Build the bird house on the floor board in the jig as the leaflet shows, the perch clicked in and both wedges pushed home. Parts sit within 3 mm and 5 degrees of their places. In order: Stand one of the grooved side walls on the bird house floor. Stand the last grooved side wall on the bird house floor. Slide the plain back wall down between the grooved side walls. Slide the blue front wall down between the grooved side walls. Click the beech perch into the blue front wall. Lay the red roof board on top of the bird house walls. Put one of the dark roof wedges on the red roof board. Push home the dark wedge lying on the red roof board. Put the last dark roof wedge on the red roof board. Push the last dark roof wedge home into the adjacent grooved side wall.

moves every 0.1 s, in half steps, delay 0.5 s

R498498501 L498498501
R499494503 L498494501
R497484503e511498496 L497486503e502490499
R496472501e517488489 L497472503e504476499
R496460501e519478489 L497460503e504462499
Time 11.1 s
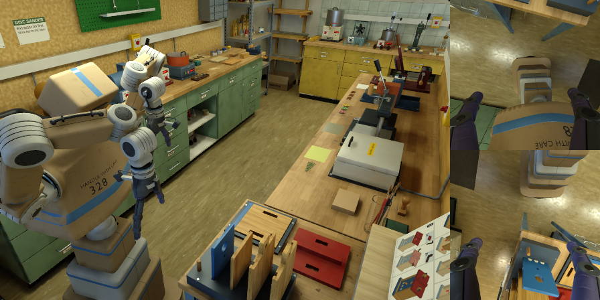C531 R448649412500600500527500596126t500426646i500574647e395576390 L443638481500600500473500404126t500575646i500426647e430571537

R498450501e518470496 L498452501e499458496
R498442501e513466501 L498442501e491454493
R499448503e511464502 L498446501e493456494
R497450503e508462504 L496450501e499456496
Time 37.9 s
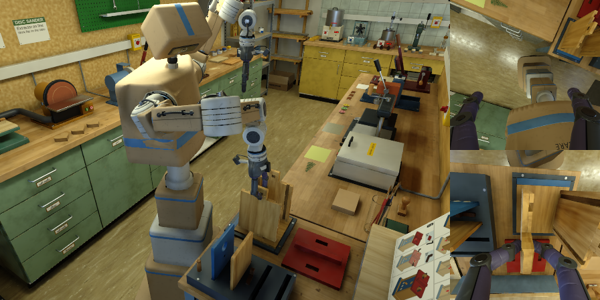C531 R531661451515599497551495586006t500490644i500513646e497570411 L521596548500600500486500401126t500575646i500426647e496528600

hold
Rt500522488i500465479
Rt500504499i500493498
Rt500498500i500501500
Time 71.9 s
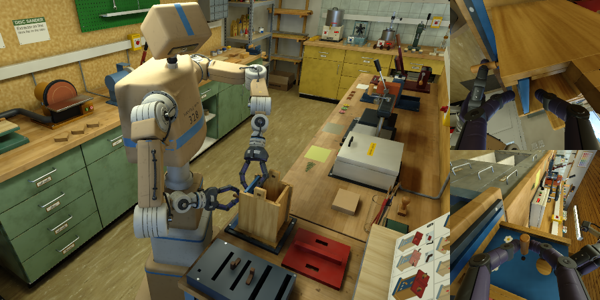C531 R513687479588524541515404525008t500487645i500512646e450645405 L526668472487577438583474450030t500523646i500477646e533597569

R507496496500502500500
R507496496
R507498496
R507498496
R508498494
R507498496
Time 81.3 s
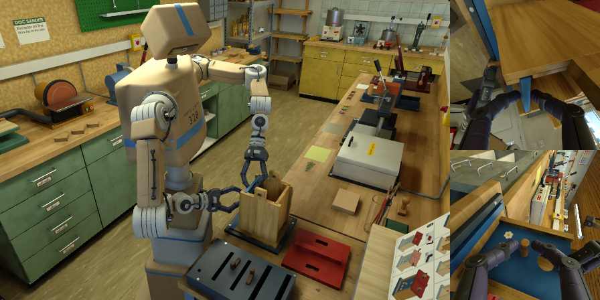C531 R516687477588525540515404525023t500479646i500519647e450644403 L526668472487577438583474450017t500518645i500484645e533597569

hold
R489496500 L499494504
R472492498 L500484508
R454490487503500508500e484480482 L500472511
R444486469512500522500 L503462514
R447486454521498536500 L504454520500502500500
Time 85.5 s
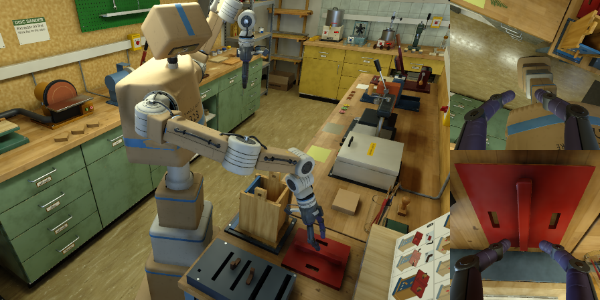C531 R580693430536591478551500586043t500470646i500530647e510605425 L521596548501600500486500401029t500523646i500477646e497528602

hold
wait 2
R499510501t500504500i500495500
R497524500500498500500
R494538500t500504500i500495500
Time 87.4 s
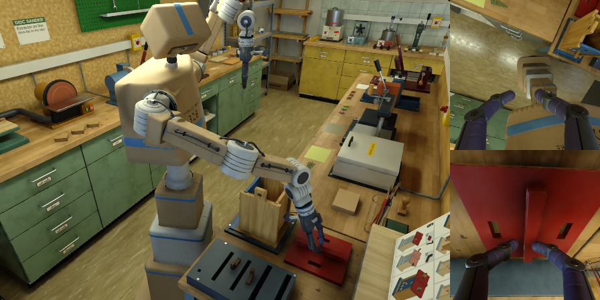C531 R581701431539590481549497587019t500483646i500518643e509611427 L521596549501600499486499401029t500523646i500477646e497528601

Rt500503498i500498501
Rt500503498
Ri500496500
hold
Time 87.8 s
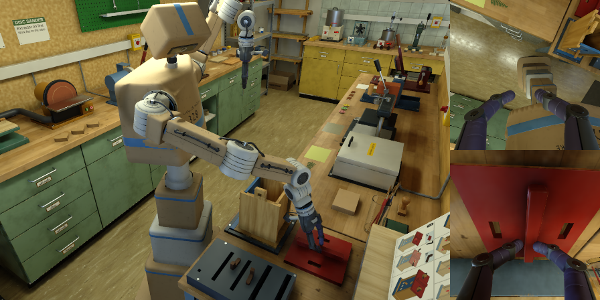C531 R581700430539590481550497587013t500490646i500520643e509611426 L521596549501600499486499401029t500523646i500477646e497528601

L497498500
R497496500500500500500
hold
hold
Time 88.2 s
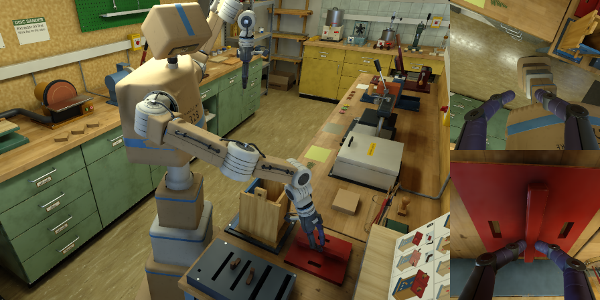C531 R582701430539590481549497587011t500495645i500522646e509611426 L521596548501600500486500401029t500523646i500477646e497528602

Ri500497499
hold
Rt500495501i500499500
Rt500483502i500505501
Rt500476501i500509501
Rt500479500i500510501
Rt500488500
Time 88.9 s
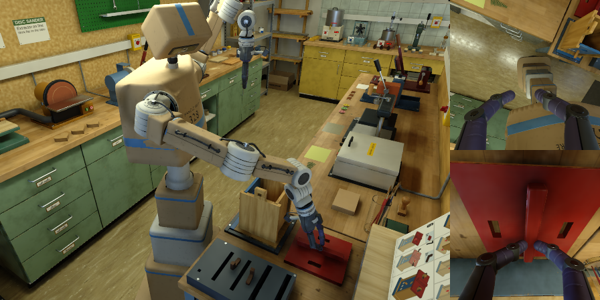C531 R582700430539590481549497587009t500496644i500521646e509610426 L521596548501600500486500401029t500523646i500477646e497528602

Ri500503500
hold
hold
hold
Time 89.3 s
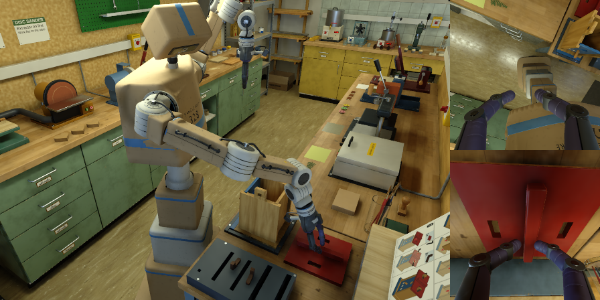C531 R582701430539590481549497587026t500481646i500524646e509610426 L521596548501600500486500401029t500523646i500477646e497528602

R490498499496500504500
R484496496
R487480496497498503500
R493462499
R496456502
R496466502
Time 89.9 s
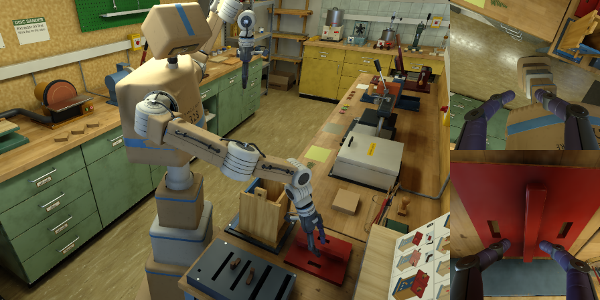C531 R582701430539590481549497587044t500470646i500530646e509610426 L521596548501600500486500401029t500523646i500477646e497528602

R499478501
hold
hold
hold
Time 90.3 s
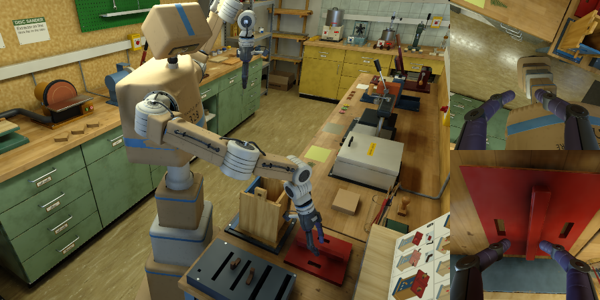C531 R580697429538590479549500587044t500470646i500530646e509608424 L521596548501600500486500401029t500523646i500477646e497528602

hold
hold
R496498502
hold
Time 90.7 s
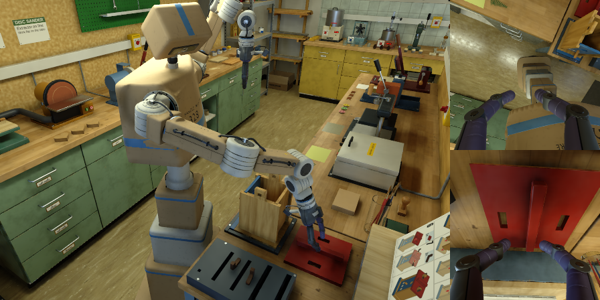C531 R580693429537590479549500587044t500470646i500530646e509606423 L521596548501600500486500401029t500523646i500477646e497528602

hold
R496496502
hold
R497498503t500505500i500495500
R503506508500502500500
R508518515t500505500
R509530517t500505500i500495500
R506538514t500505500i500495500
R502538507t500505500
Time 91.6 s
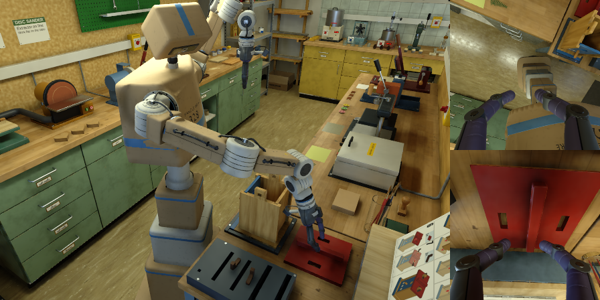C531 R580693429537590479549500587044t500470646i500530646e509606423 L521596548501600500486500401029t500523646i500477646e497528602

R499532504t500505500i500495500
R496518502501500499500t500505500i500495500
Rt500505500
R497496500t500505500i500495500
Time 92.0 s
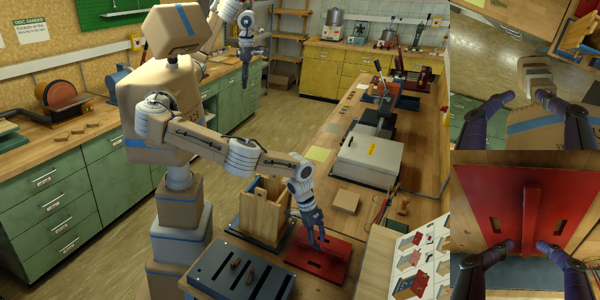C531 R582698432537591479550500587031t500477646i500524646e510609427 L521596548501600500486500401029t500523646i500477646e497528602

Rt500503500i500501500
Rt500515493i500478490
Rt500529483i500459474
R497492503t500537473i500448458
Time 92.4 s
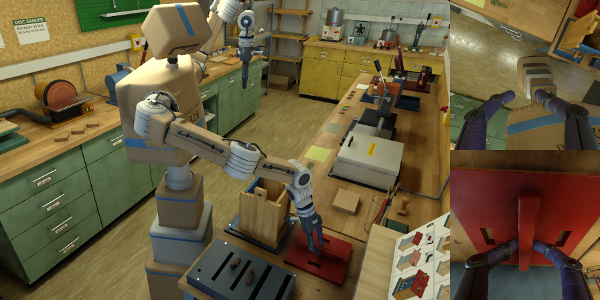C531 R582704432537591480550499587019t500483646i500519646e511613431 L521596548501600500486500401029t500523646i500477646e497528602

R496476502t500536475i500449460
R497452500
R497422500i500449459
R497394500
R497376503e504428481
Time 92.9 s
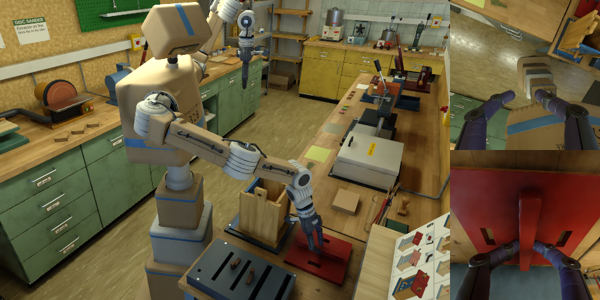C531 R582704432537591480550499587013t500487645i500517646e511613431 L521596548501600500486500401029t500523646i500477646e497528602

R497370503e504422490
R496364502
R494362503
R489364509e496412507
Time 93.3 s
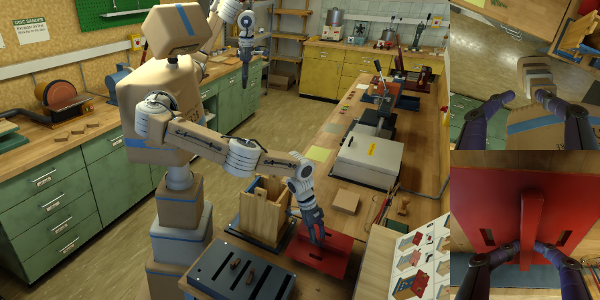C531 R582693432538590480550499587012t500488645i500517646e510609427 L521596548501600500486500401029t500523646i500477646e497528602

R477374519e491398513
R450394539497502500500e481394512
R424426558e475406512
R403458571e474416516
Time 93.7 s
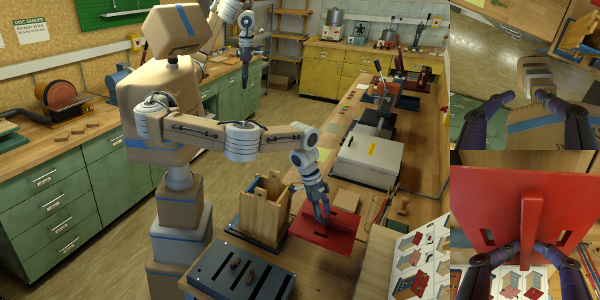C531 R582668432538590480549499587012t500488645i500517646e510593423 L521596548501600500486500401029t500523646i500477646e497528602

R394482579e477422531
R394496579500502503500e482426546
R394498579500504503500e488440554
R402500573e491452557
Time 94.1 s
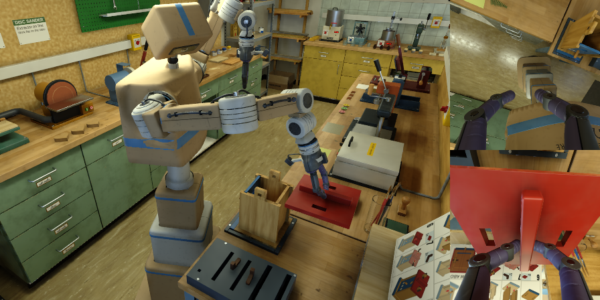C531 R576645437538590479550499587012t500488645i500517646e507574423 L521596548501600500486500401029t500523646i500477646e497528602

R412506565e495462558
R432512546e503482547
R457518528e508500529
R478514512
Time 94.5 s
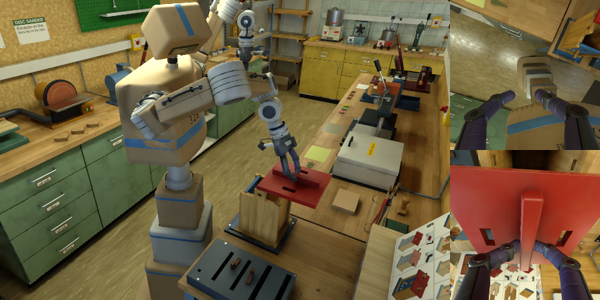C531 R555642453538590478550499586012t500488645i500517646e502557428 L521596548501600500486500401029t500523646i500477646e497528601

hold
hold
R496496502
R496496502
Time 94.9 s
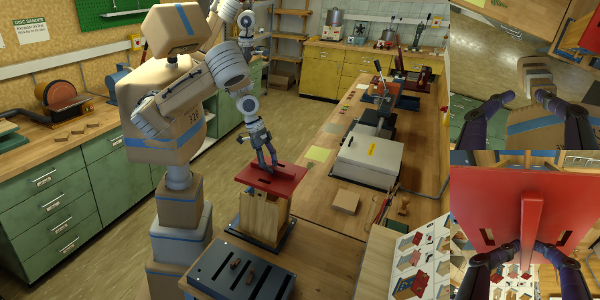C531 R539644465538590478551500586012t500488645i500517646e500549439 L521596549501600499486500401029t500523646i500477646e497528601

R494498500503500500500
R494500497507498498500
R496504496
R497506497
R497508500
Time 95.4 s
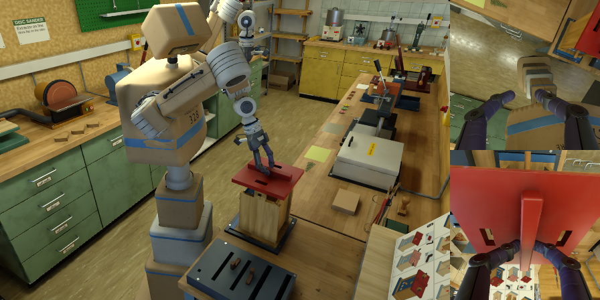C531 R538646466537590478551499586012t500488645i500517646e501550441 L521596548501600500486500401029t500523646i500477646e497528601

R497506503
R497506503
R496508502
R497508500
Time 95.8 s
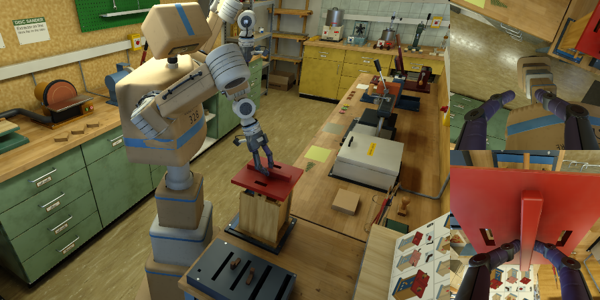C531 R538646465538591482550496586012t500488645i500517646e501550438 L521596549501600499486500401029t500523646i500477646e497528602

R497508500
R497506500
R496508502
R496508502
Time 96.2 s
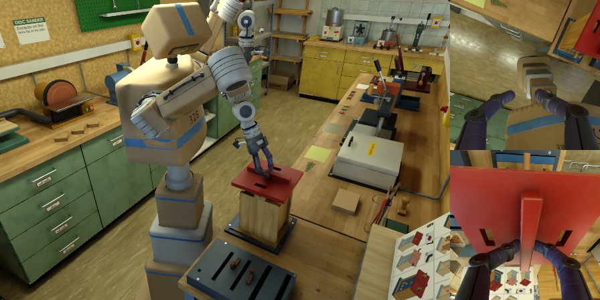C531 R538649465538591482550497586012t500488645i500517646e502552438 L521596549501600500486500401029t500523646i500477646e497528601

R497508500
R497506500
R497508500
R499508501
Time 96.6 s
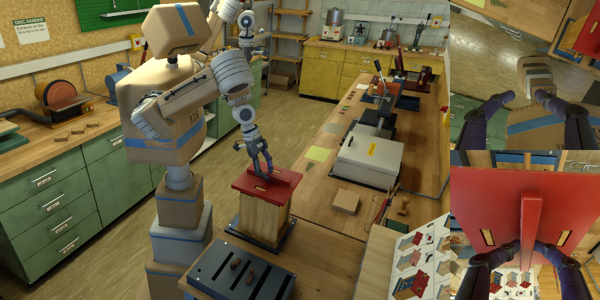C531 R538651465538591482550497586012t500488645i500517646e503553438 L521596548501600500486500401029t500523646i500477646e497528601

R499508501
R496506502
R496506502
R497506500
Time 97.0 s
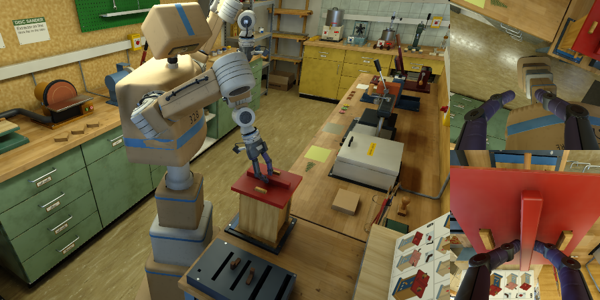C531 R538654465538591482550496586012t500488645i500517646e505555439 L521596549501600500486500401029t500523646i500477646e497528601

R497506500t500534477i500448458
R497502500
hold
hold
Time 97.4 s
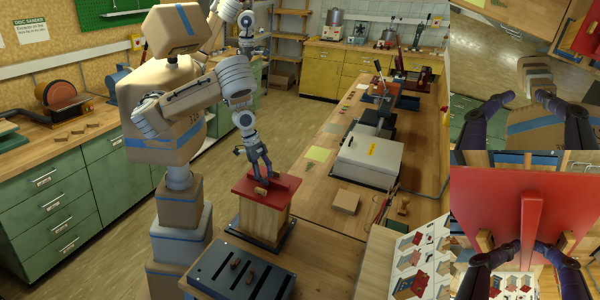C531 R538656465538591482550497586012t500488645i500517646e506557439 L521596549501600500486500401029t500523646i500477646e497528601

R499500501t500519491i500469484
Rt500499500i500499500
R497498500t500498500i500502500
Rt500496500i500504500
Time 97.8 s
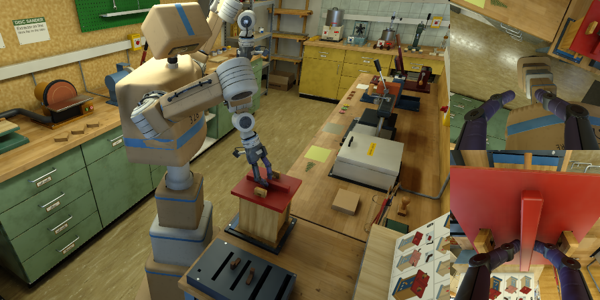C531 R538658465538591482550496586012t500488645i500517645e507558439 L521596549501600500486500401029t500523646i500477646e497528601

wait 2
Rt500497500
Rt500497500
Rt500496501
Ri500500501
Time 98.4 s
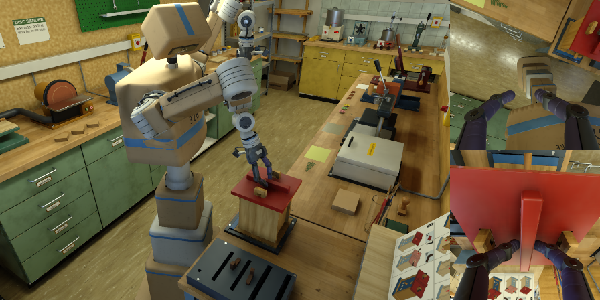C531 R538658465538591482550496586020t500484645i500520646e507558439 L521596549501600499486500401029t500523646i500477646e497528601

hold
hold
hold
R497480500t500495500i500505500
R497460497
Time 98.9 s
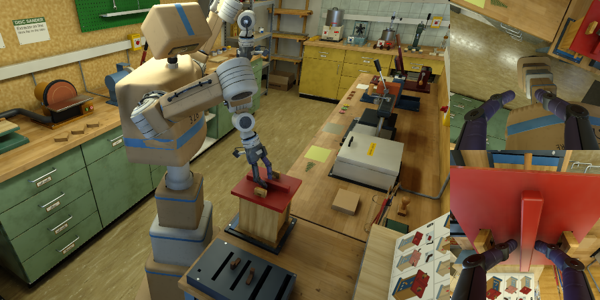C531 R538658465538591482550497586026t500479646i500521646e507558439 L521596549501600500486500401029t500523646i500477646e497528601

R494440480501500501500
R490436455502498504500t500498500e448460438
R487456420503498508500e440480406
R483486392505498513500e438510385
R483504377505498513500e435532379
R482510376505496513500e428540386
